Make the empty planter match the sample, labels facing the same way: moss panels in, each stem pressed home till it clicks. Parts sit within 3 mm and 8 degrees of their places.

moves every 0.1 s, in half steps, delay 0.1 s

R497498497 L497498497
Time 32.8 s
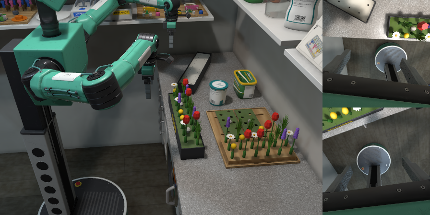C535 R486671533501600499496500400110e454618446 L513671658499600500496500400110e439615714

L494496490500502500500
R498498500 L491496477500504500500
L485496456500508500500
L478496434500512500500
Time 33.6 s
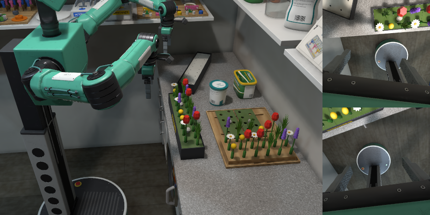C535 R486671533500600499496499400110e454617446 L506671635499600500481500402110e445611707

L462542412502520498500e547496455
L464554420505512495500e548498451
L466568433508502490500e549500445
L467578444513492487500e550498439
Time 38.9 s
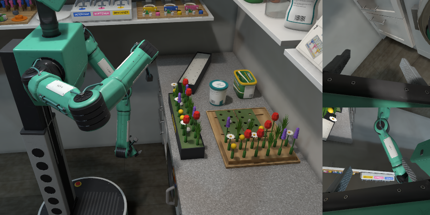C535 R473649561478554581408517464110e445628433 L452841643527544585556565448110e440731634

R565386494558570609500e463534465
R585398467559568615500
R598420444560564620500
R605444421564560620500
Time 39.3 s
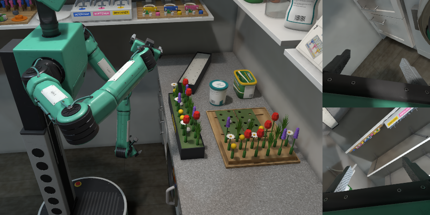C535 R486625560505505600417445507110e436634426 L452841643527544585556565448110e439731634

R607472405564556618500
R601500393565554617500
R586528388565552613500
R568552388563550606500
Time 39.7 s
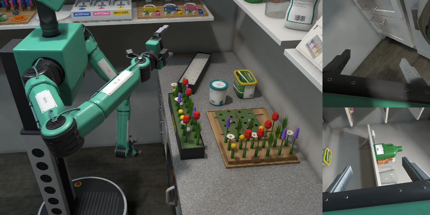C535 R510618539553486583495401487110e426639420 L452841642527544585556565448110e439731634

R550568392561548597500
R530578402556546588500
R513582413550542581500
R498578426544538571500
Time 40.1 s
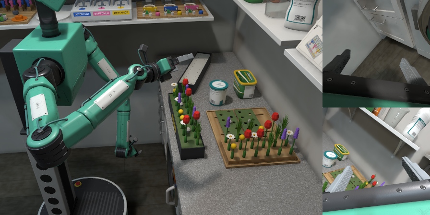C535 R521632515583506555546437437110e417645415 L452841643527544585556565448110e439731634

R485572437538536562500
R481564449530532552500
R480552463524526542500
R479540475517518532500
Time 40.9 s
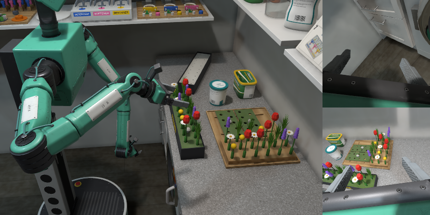C535 R517655496583545533537500407110e408646412 L452841643527544585556565448110e439731634

hold
hold
hold
hold
R495496505
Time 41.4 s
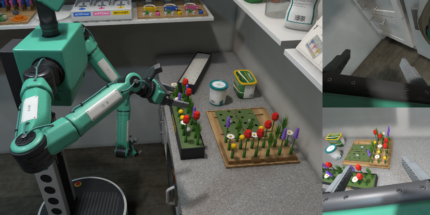C535 R517655496583545533537500407110e408646412 L452841643527544585556565448110e439731634

R494494507
hold
hold
hold
B501500502
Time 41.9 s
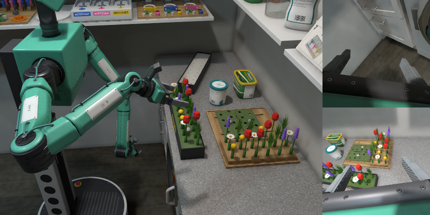C535 R517655496583545533537500407110e408646412 L452841643527544585556565448110e439731634

B504501509
B507502519
B511504529
B515505538
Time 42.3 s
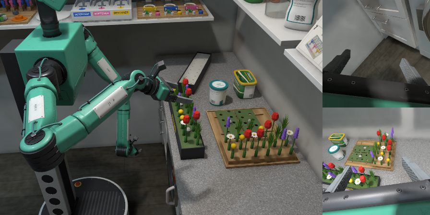C535 R521655503581545536541500409110e415646414 L451840646524544586558565451110e439731637

B519506546
B521507554
B524508562
B526509567
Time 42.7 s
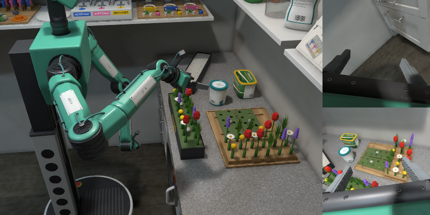C535 R539655530575545548554500416110e444646425 L448841661510544589565565460110e437731649

B528510571
B529511575
B530511579
B531511580
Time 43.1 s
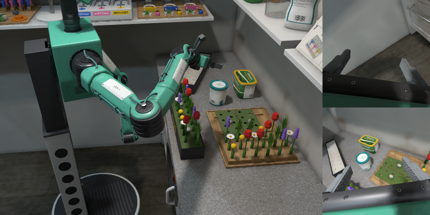C535 R557655574562545564572500430110e486646449 L438841682490544589572565476110e431731667

B531511578
B530511577
B528510573
B527510570
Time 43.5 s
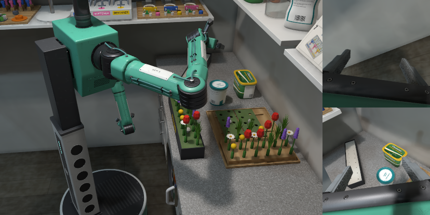C535 R565655625545546577586500449110e526646487 L424841700469544584576565494110e420731684

B525509565
B522507557
R496498498 B520506550
B517506542
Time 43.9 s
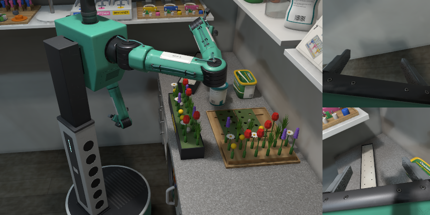C535 R562655661531546583594500465110e551646524 L410841711455545578576565507110e408731696

B513505534
B509503524
B505501514
hold
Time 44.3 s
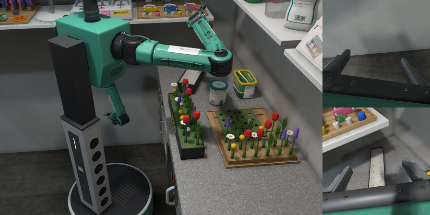C535 R557655684522546586597500475110e561646545 L401841717447545572575565515110e400731702

hold
hold
hold
hold
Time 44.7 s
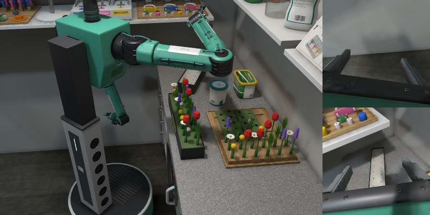C535 R557655684522545587597500476110e562646547 L400840717447544572575565516110e400731702

hold
hold
L497498499
hold
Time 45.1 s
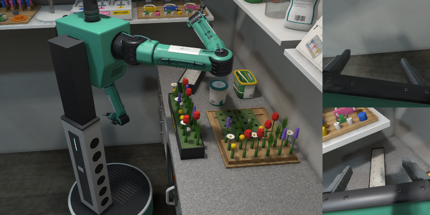C535 R557655684521545586597500476110e562646547 L400841717447544572575565516110e400731702

hold
E496500
E478500
E448501
E414501
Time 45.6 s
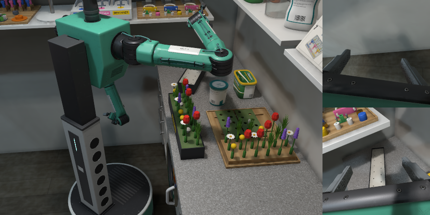C535 R557655684521545586597500476110e562646547 L400841717447544572575565515110e400731702

E387502
E373502
E374502
E390501
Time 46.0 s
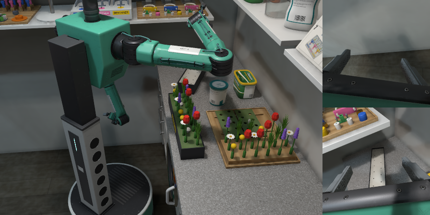C535 R557655684521545586597500476110e562646547 L400841717447544572575565516110e400731702

E420501
hold
hold
hold
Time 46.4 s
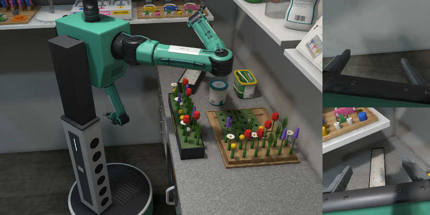C535 R557655684522545586597500476110e562646547 L400841717447544572575565516110e400731702

hold
hold
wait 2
R494512505496500501500
R493528510489502503500
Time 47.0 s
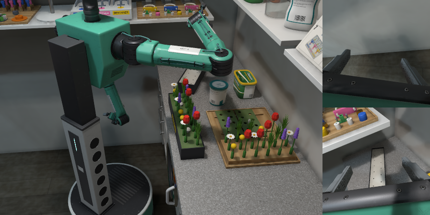C535 R557655684521545586597500476110e562646547 L400841717447544572575565516110e400731702

R491550518482502505500
R488572526476502505500
R487588532471504508500
R484596533466504509500
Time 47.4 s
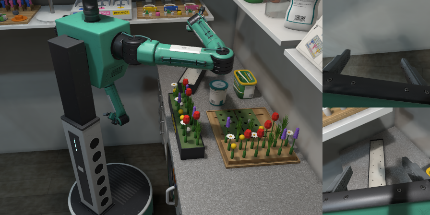C535 R556666688521557580597500474110e564647555 L400841717447544572575565516110e400731702

R485598531466504509500e514512581
R485598531466504509500e510508586
R485596531466504509500
R483596530466504511460
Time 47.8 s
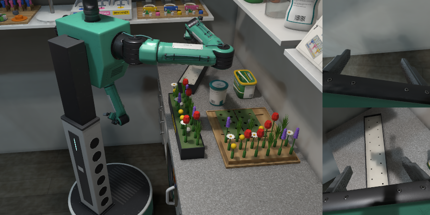C535 R554688696518577562596500471110e568650573 L400841717447544572575565515110e400731702

R483596530466504511460
R483596530466504511460
R483596530466504511460e487524596
R484592533466504511474e480524596
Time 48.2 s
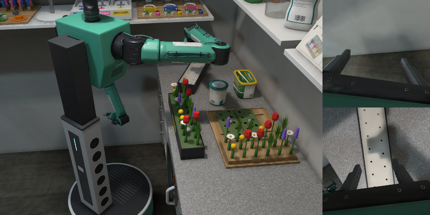C535 R551710703512591539595501468060e567656592 L400841717447544572575565515110e400731703

R484580539468504509500e473528598
R483566551472504509500e466528603
R485540573484502504500e461518605
R486520590
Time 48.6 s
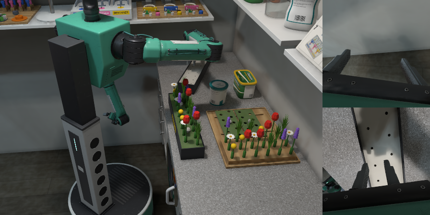C535 R548729713505599515594500465034e561661614 L400841717447544572575565515110e400731702

R489506586
R491498572
R494496548
R495496530
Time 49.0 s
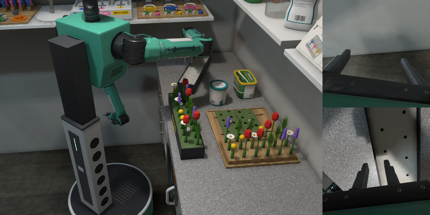C535 R546732731505599512594500465034e552663633 L400841717447545572575565515110e400731703

hold
R498496501
hold
hold
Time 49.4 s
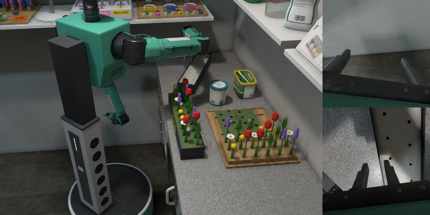C535 R546732735505599513594500465034e550664636 L400841717447544572575565515110e400731703

hold
hold
R501498498
R502498499
R501498498
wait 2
